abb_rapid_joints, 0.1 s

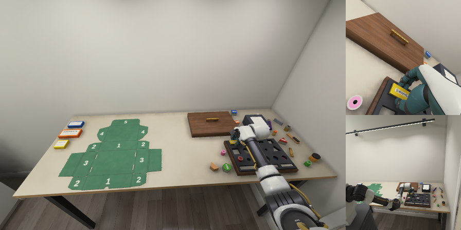R joints 19 36 73 31 -58 6, 518 -519 49, 0 1 -100, 97 -25 0, 22, tips 15 26 125, 24 63 126, 7 64 125, -10 43 56, -22 42 51. Torso joints 442. Base. Camera 75 -27 706, 75 -19 -63, -25 -97 0
MoveAbsJ [19.0,36.0,73.1,30.7,-58.0,5.7], vmax, fine, tool0;
g_MoveTo 22.2;
Set_thumb [14.9,26.5,124.5];
Set_index [24.2,62.9,125.8];
Set_middle [6.5,64.3,125.2];
Set_ring [-9.9,43.2,55.6];
Set_little [-21.9,41.9,50.9];
Set_torso [441.9];
Set_base [0.0,0.0,0.0];

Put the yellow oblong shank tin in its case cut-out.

MoveAbsJ [19.0,35.9,73.1,30.7,-57.9,5.7], vmax, fine, tool0;
g_MoveTo 26.6;
Set_thumb [14.9,23.5,124.5];
Set_index [24.3,66.6,125.9];
Set_middle [6.5,67.4,125.3];
Set_ring [-10.0,43.5,55.4];
Set_little [-21.5,41.9,50.9];
Set_base [0.0,-0.1,0.0];
